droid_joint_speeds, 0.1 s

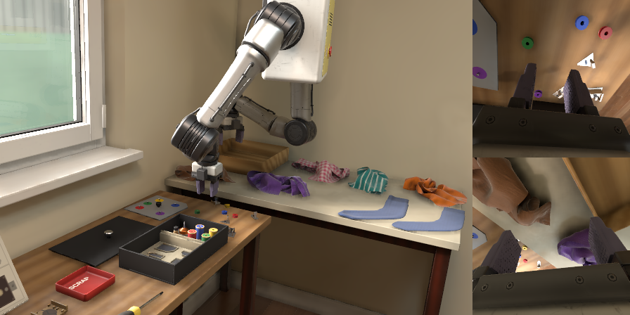R joints -12 -5 18 123 0 -110 20, 291 -312 197, 0 0 -100, -62 -78 -1, 94. L joints 29 28 -88 105 33 -73 -20, 266 57 98, -2 -10 -99, -98 19 0, 40. Torso joints 621. Base. Camera -171 1535 638, 22 -94 -26, -97 -24 6

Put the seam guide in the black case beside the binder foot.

[0.00, 0.00, 0.00, 0.00, 0.00, 0.00, 0.00, 0.00, 0.00, -0.58, 0.00, -0.44, -0.04, -0.12, 0.07, 0.57, 0.000, 0.000, 0.000, 0.00]
